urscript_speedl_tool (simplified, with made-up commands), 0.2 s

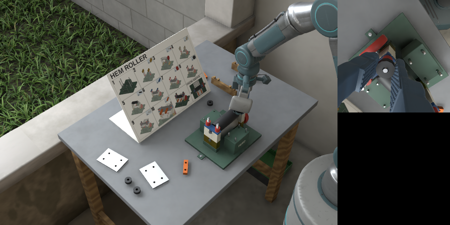R 239 1038 1032, 0 100 1, -22 0 -98, 23. Base. Camera 1189, -2 72 70, 100 3 0

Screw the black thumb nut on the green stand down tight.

speedl(in_tool([-0.025, -0.009, 0.001, 0.00, 0.00, 2.14]), a=5)
rq_move(255)
set_base([0.000, 0.000, 0.00])
